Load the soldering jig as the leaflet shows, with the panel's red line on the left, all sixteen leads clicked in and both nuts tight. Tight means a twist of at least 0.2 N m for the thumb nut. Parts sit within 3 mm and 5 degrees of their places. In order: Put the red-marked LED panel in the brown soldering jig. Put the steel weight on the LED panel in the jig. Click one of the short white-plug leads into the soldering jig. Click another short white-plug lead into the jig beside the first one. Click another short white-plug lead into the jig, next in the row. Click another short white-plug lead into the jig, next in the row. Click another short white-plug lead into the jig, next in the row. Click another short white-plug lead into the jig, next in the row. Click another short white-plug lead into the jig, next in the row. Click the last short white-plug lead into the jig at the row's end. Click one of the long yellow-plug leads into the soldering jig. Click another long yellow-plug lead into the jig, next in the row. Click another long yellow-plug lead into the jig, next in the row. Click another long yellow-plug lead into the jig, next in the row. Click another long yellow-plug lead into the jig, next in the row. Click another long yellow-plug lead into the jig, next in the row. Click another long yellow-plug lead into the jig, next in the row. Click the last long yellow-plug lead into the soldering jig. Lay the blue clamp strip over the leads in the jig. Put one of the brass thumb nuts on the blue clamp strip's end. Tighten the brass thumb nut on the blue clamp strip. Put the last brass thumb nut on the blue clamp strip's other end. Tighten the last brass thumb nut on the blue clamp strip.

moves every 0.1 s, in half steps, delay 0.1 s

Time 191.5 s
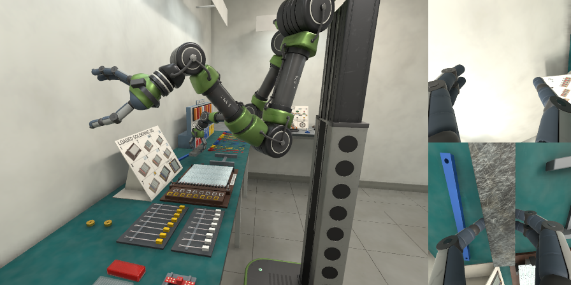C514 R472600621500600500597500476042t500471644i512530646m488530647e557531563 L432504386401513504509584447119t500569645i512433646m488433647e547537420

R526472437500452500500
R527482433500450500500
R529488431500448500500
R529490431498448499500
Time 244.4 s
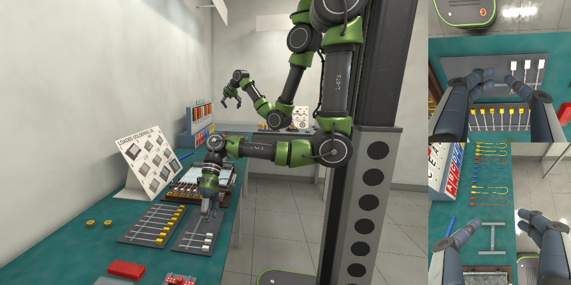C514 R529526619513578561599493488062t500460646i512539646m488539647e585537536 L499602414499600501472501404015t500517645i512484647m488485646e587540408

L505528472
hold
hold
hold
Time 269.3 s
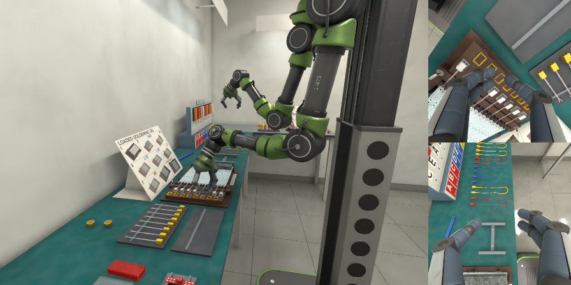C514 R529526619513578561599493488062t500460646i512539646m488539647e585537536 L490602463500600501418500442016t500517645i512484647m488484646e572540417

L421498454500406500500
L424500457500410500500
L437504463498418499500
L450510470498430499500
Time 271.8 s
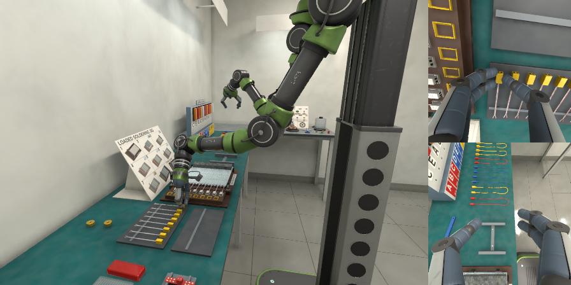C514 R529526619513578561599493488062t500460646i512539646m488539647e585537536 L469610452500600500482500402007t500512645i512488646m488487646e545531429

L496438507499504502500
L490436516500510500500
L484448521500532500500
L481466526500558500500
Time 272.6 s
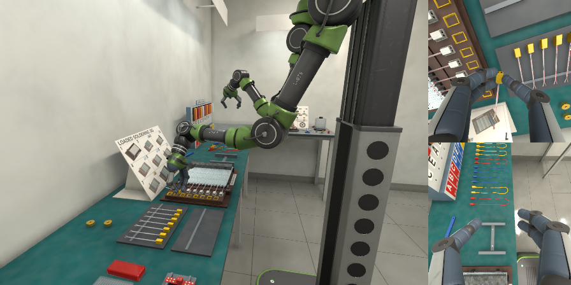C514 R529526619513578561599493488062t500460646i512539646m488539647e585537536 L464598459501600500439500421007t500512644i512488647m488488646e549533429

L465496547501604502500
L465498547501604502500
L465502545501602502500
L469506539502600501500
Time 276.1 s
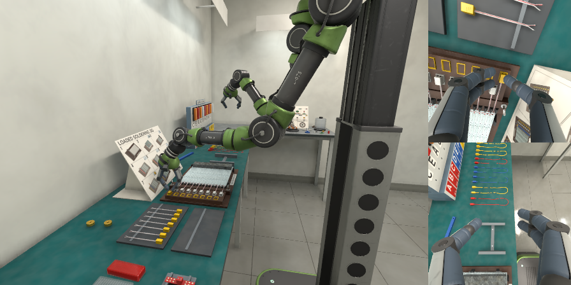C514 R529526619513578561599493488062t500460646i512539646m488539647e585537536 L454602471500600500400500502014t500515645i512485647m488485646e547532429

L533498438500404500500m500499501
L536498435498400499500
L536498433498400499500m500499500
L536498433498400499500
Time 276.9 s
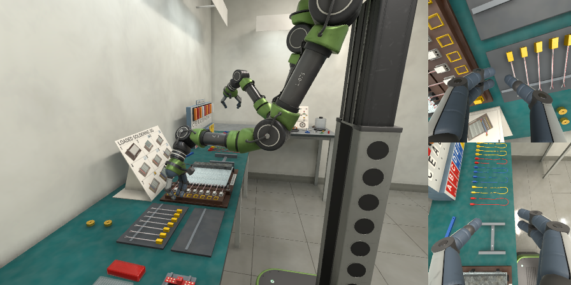C514 R529526619513578561599493488062t500460646i512539646m488539647e585537536 L465602452499600501451500413016t500517646i512484647m488484646e549533426

L519520468499450498500
L515530473500474500500
L511528480
L507516489500498500500
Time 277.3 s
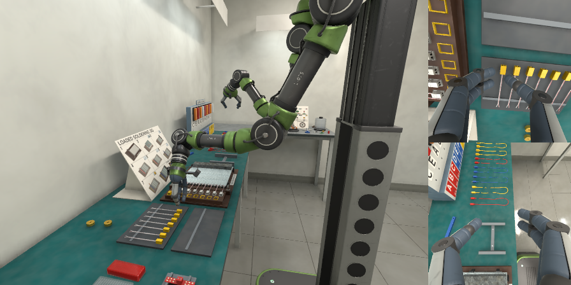C514 R529526619513578561599493488062t500460646i512539646m488539647e585537536 L468605446500600500483500401016t500517646i512484647m488484646e548533426

hold
hold
hold
L498510499
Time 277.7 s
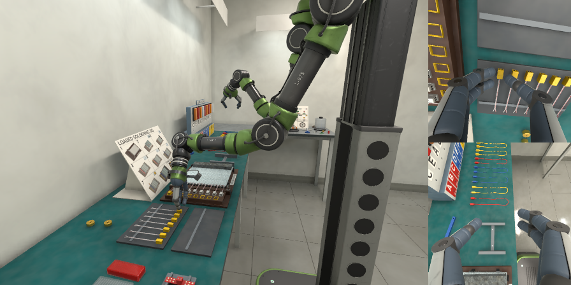C514 R529526619513578561599493488062t500460646i512539646m488539647e585537536 L469607445500600500484500401016t500517646i512484647m488484646e548533426

L496522499
L496528499
L500524500
L502518501
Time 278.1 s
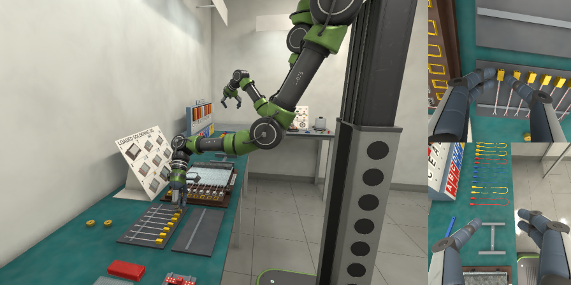C514 R529526619513578561599493488062t500460646i512539646m488539647e585537536 L468610445500600500484500401016t500517646i512484647m488484646e546532426

Lt500495500i500504500m500504500
L501504498i500505500
L500500494t500495500i500505500m500504500
L500500492t500499500i500501500m500501500
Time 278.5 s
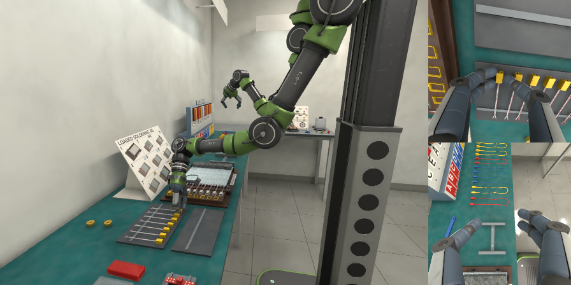C514 R529526619513578561599493488062t500460646i512539646m488539647e585537536 L468612446500600500484500401010t500514646i512487647m488486647e546532427

L502498494t500495498i500503499m500503499
L503488497t500491496i500506497m500506498
L503476497t500489495i500508496m500508497
L502460499
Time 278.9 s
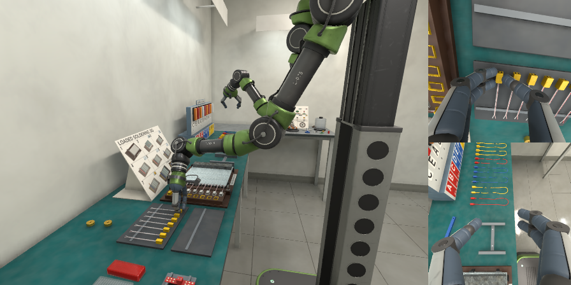C514 R529526619513578561599493488062t500460646i512539646m488539647e585537536 L468611445500600500484500401008t500512645i512488647m488487647e546532426

L502448499i500509497m500509497
L498438508500502500500
L495436517500510500500
L493448527500532500500
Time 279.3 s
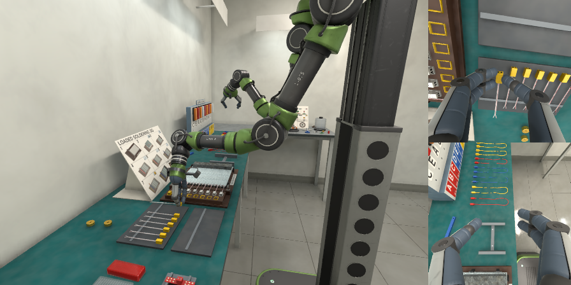C514 R529526619513578561599493488062t500460646i512539646m488539647e585537536 L468603446500600500483500401007t500512645i512488647m488487646e548533426

L491466533500558500500
L492482539500582500500
L490490547500596500500
L488494553500602500500
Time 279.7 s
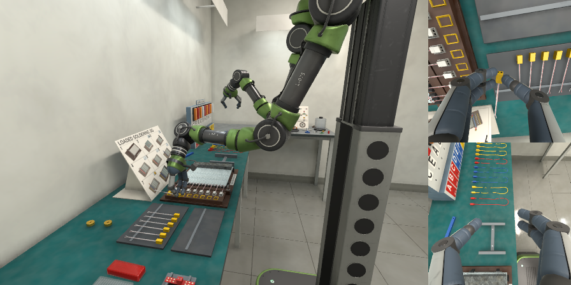C514 R529526619513578561599493488062t500460646i512539646m488539647e585537536 L466598451500600500453500412007t500512645i512488647m488487647e550534426

L485496558500604500500
L484498560502604501500
L484500560501604502500
L485502556501604502500
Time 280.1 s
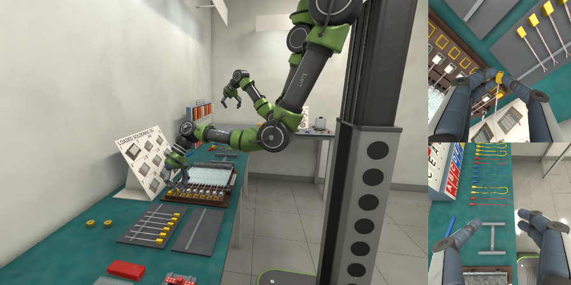C514 R529526619513578561599493488062t500460646i512539646m488539647e585537536 L463597461501600500412501453007t500512645i512488647m488488647e553535426

L488504553501602502500
L488510544501592502500
L490516537504576501500
L492530529504550501500
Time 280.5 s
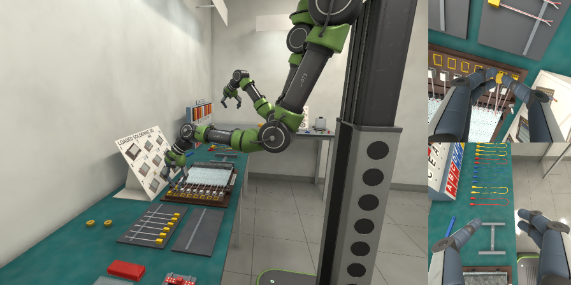C514 R529526619513578561599493488062t500460646i512539646m488539647e585537536 L461598470500600499400500507007t500512645i512488647m488488647e554535426

L494540521
L499536512
hold
L502506501
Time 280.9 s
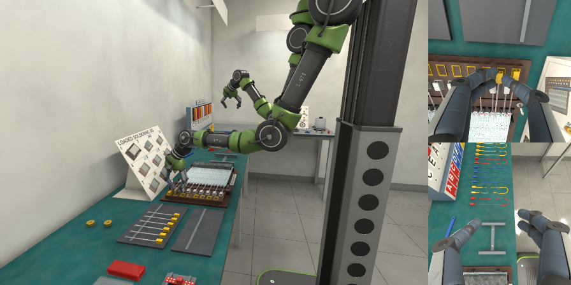C514 R529526619513578561599493488062t500460646i512539646m488539647e585537536 L460604473500600500403500523007t500512645i512488647m488488647e552534426

hold
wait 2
L498502499500496500500
L496504501500492500500
L496506501500492500500
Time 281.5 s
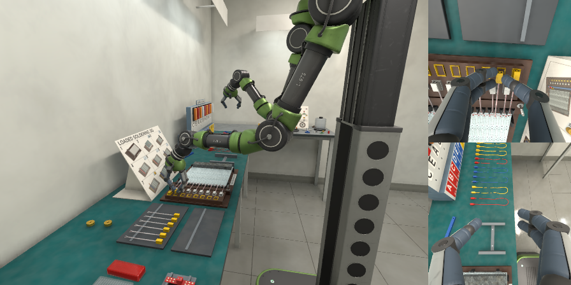C514 R529526619513578561599493488062t500460646i512539646m488539647e585537536 L460605474500600500403500522007t500512645i512488647m488488647e551534427

L498506499
L501508498
L502510499
L502512499
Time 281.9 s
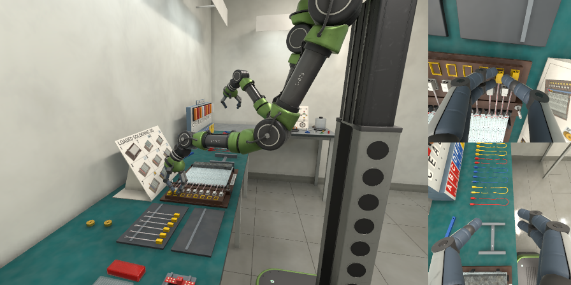C514 R529526619513578561599493488062t500460646i512539646m488539647e585537536 L459606474500600500402500519007t500512645i512488647m488488647e550534427

L502514499
hold
hold
hold
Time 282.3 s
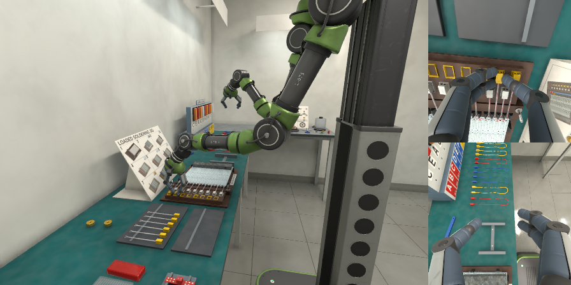C514 R529526619513578561599493488062t500460646i512539646m488539647e585537535 L459608474500600500402500519007t500512645i512488647m488488646e550533428

L502500499t500493497i500507497m500507497
L502496499t500498499i500502499m500502499
L502486499t500501500i500499500m500499500
L501476496500498500500t500502500i500498500m500498500
L504466486500492500500t500502500i500497500m500497500
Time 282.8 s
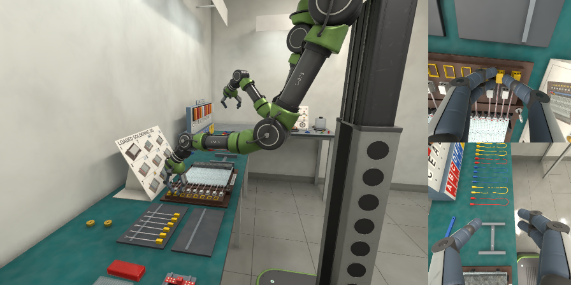C514 R529527619513578561599493488062t500460646i512539646m488539647e585537536 L459607474500600500402500519009t500513645i512487647m488487646e550533428

L507466473500482500500t500503500
L510474461500462500500
L510484453500440500500t500502500
L513492443500420500500
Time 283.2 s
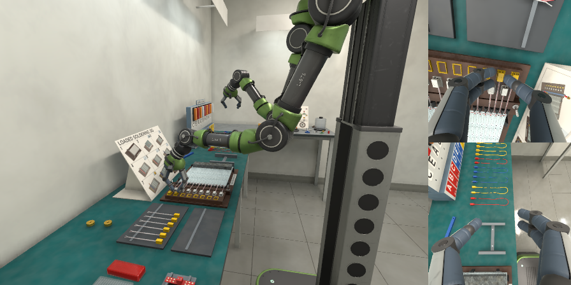C514 R529526619513578561599493488062t500460646i512539646m488539647e585537536 L460603471500600500401500510014t500516645i512485647m488484646e552534426

L513496435500410500500
L515498427498404499500
L516498424498402499500
L519498422498400499500
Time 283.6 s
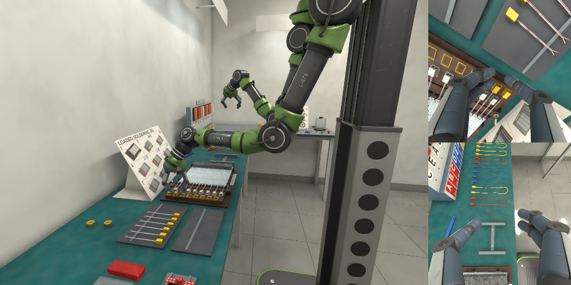C514 R529526619513578561599493488062t500460646i512539646m488539647e585537536 L462602461500600501407500464016t500517645i512484647m488484646e554535425

L519498422498402499500
L518500424498402499500
L515502429498404499500
L513506441498412499500
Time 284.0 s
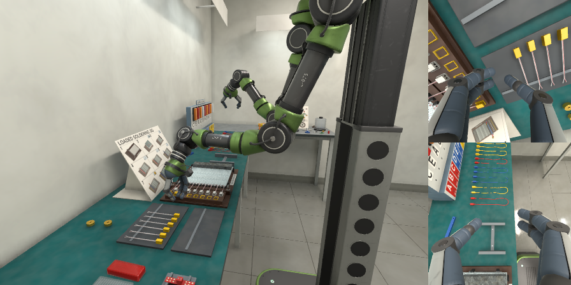C514 R529526619513578561599493488062t500460646i512539646m488539647e585537536 L465602449500600501440500420016t500517645i512484647m488484646e552535424

L511510451498426499500
L510522463500450500500
L508530469
L508528479
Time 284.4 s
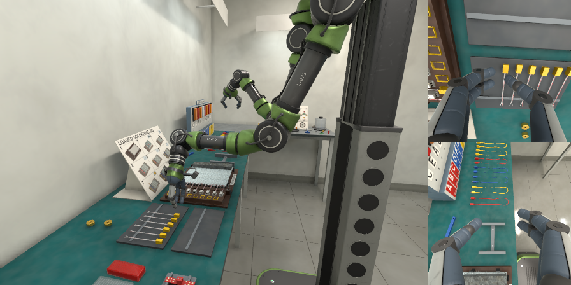C514 R529526619513578561599493488062t500460646i512539646m488539647e585537536 L466603440499600500480500402016t500517645i512484647m488484646e549534423

hold
hold
hold
hold
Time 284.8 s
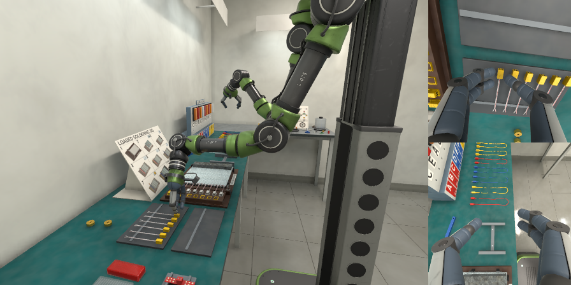C514 R529526619513578561599493488062t500460646i512539646m488539647e585537536 L467607438499600500484500401016t500517645i512484647m488484646e549534423

L498510499
L496520499500502500500
L496526499
L500524500
L502518501
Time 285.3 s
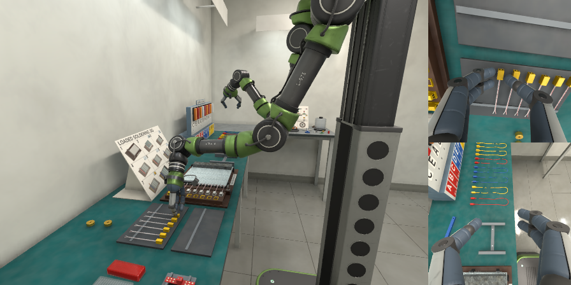C514 R529526619513578561599493488062t500460646i512539646m488539647e585537536 L467610438500600500483500401016t500517645i512484647m488484646e548533423

L501510502500500500500t500497500i500504500m500504500
L501504498t500496500i500505500m500505500
L500500494t500496500i500505500
Lt500498500i500501500m500501500
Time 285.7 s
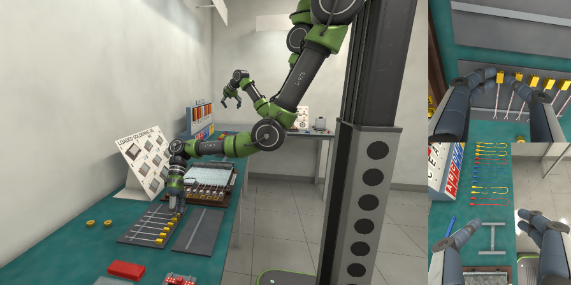C514 R529526619513578561599493488062t500460646i512539646m488539647e585537536 L467612438500600500483500401011t500515645i512487647m488487647e547533424

L502498494t500497499i500503499m500502499
L503488497t500493496i500506497m500506497
L503474497t500490495i500508496m500508496
L502458499t500491496m500507497
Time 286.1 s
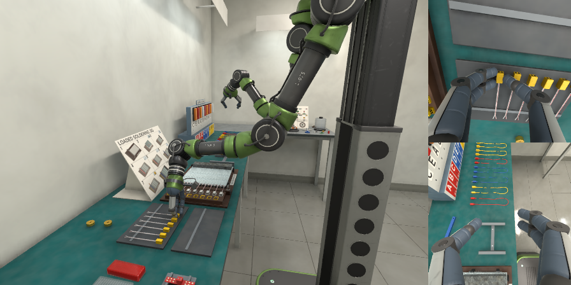C514 R529526619513578561599493488062t500460646i512539646m488539647e585537536 L466612438500600500483500401008t500513645i512488647m488488646e547533423

L502448501m500507498
L502440509500502500500
L501438519500510500500
L502448530500532500500
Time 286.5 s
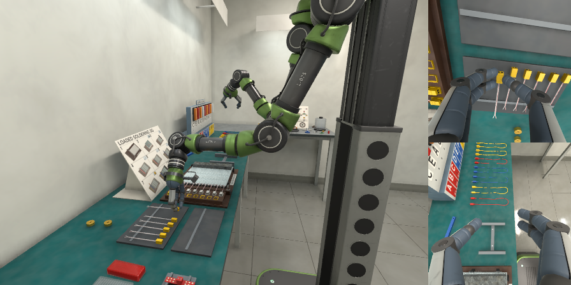C514 R529526619513578561599493488062t500460646i512539646m488539647e585537536 L466604438500600500483500401007t500513644i512489646m488488646e549534423

L502464538500558500500
L503482550500582500500
L503490559500596500500
L505496567500602500500
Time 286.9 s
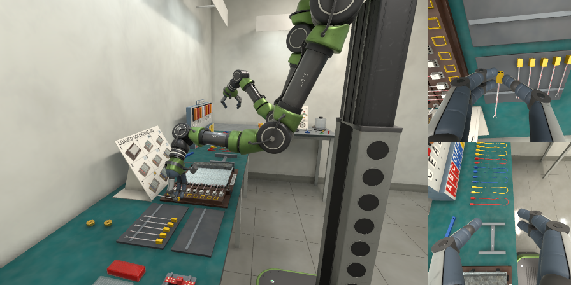C514 R529526619513578561599493488062t500460646i512539646m488539647e585537536 L467598444500600500458500409007t500513644i512489646m488488646e552535423

L504496571500604500500
L505498574502604501500
L503498573501604502500
L504502569501602502500
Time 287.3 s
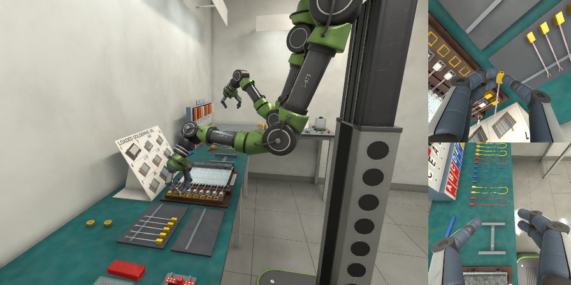C514 R529526619513578561599493488062t500460646i512539646m488539647e585537536 L467597455501600500415500447007t500513644i512489646m488488646e557536423

L503504565501600502500
L502510556502590501500
L502518546502576501500
L501532533502550501500
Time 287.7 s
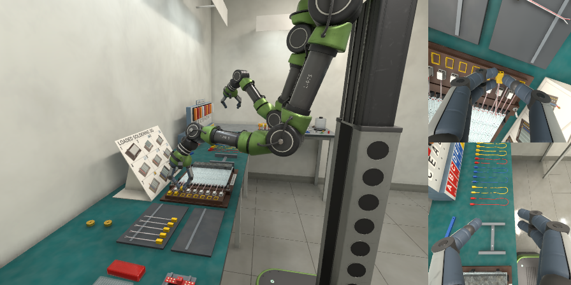C514 R529526619513578561599493488062t500460646i512539646m488539647e585537536 L467598467500600499400500501007t500513644i512489646m488488646e559537422

L502542525
L502536515
L502520507502502501500
hold
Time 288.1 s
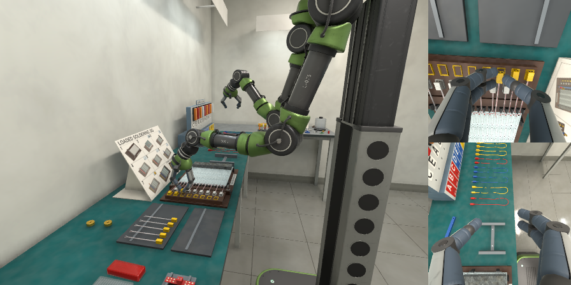C514 R529526619513578561599493488062t500460646i512539646m488539647e585537536 L467604472500600499403500523007t500513644i512489646m488488646e558537423

hold
hold
L499502498500494500500
L496504499500490500500i500507498m500508497
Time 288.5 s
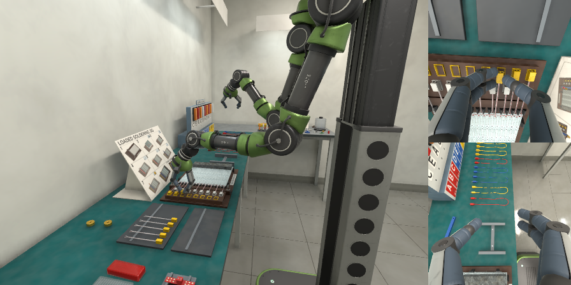C514 R529526619513578561599493488062t500460646i512539646m488539647e585537536 L468605472500600500403500523007t500513644i512489646m488488646e558537423

L496506499500490500500
L500506500
L502508499
L502510499
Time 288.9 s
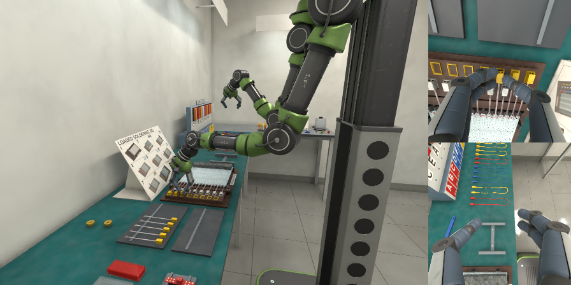C514 R529526619513578561599493488062t500460646i512539646m488539647e585537536 L467606472500600500402500518007t500513644i512489646m488489646e557536424

L502512499
L501514498
hold
hold
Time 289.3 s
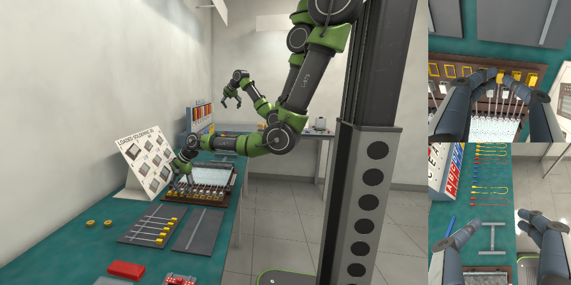C514 R529526619513578561599493488062t500460646i512539646m488539647e585537536 L467608472500600500402500518007t500513644i512489646m488489646e557536424

hold
L501500498t500494498i500506498m500506498
L501494498t500498499i500502499m500502499
L501484498t500501500i500499500m500499500
L501474496t500502500i500498500m500498500
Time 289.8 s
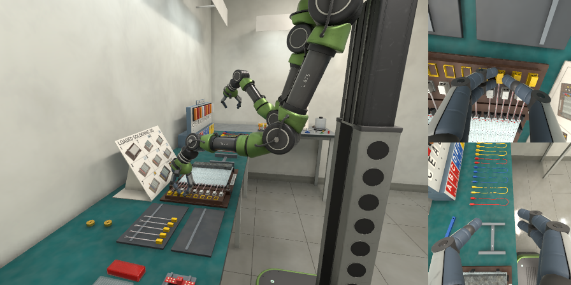C514 R529526619513578561599493488062t500460646i512539646m488539647e585537536 L467608472500600500402500518008t500513644i512488646m488488646e557536424

L502466486500492500500i500498500
L501468471500482500500t500501500i500497500m500498500
L501476457500462500500t500501500m500498500
L500484446500440500500t500502501m500498500
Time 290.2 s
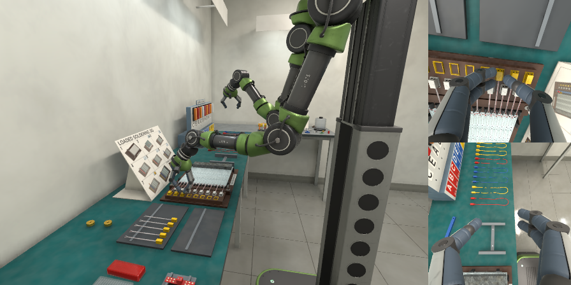C514 R529526619513578561599493488062t500460646i512539646m488539647e585537536 L467604471500600500401500515012t500515644i512486647m488486646e558536424

L501492434500422500500
L498496423500410500500
L498498413500404500500
L497498410500402500500
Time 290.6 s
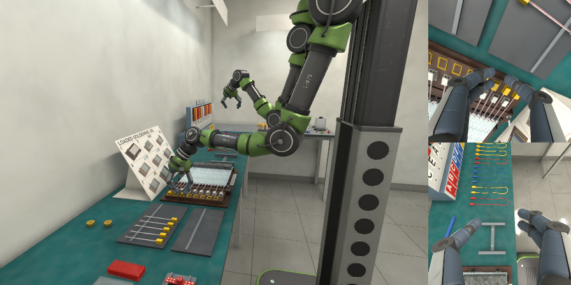C514 R529526619513578561599493488062t500460646i512539646m488539647e585537536 L467602461500600501403500477015t500517645i512484647m488485646e559537422

L499498409498402499500
L499498409498402499500
L498500413498402499500
L499502417498404499500
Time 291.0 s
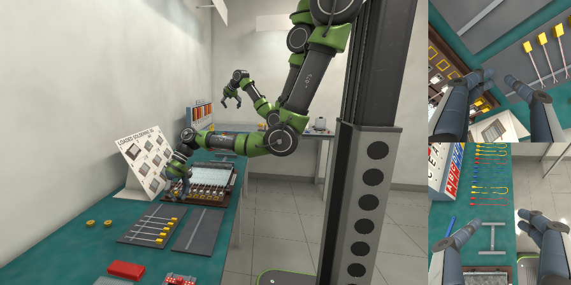C514 R529526619513578561599493488062t500460646i512539646m488539647e585537536 L466602447500600501430501429015t500517645i512484647m488484646e556536421

L500506430498414499500
L500510444498426499500
L501522457498450499500
L500530467
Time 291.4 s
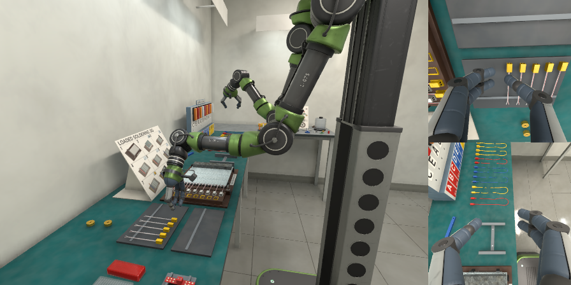C514 R529526619513578561599493488062t500460646i512539646m488539647e585537536 L466603435499600501473500404015t500517645i512484647m488484646e551535421

L502528478
hold
hold
hold
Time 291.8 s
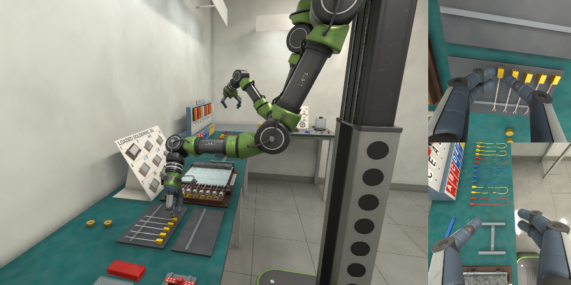C514 R529526619513578561599493488062t500460646i512539646m488539647e585537536 L466607430500600500484500401015t500517645i512484647m488484646e549534420

hold
L500510500500504500500
L500522500
L500528500500504500500
L500524500
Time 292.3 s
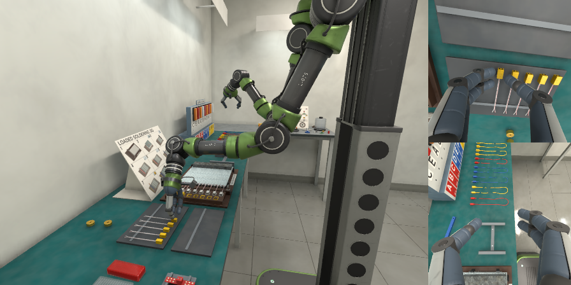C514 R529526619513578561599493488062t500460646i512539646m488539647e585537536 L466609430500600500483500401015t500517645i512484647m488484646e549534421

L501516502502502501500
L501510502t500496500i500504500m500504500
L502504499t500495500i500505500
L502502492i500505500m500504500
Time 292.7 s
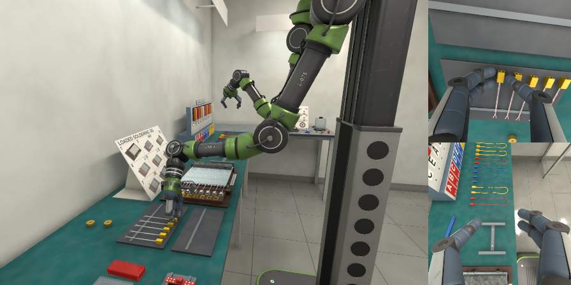C514 R529526619513578561599493488062t500460646i512539646m488539647e585537536 L465612431500600500482500402014t500516645i512485647m488485646e548534421

L500500492t500499500i500501500m500501500
L500498494t500495497i500504498m500503498
L501488496t500491496i500507497m500506497
L501474498t500490496i500508497m500507497
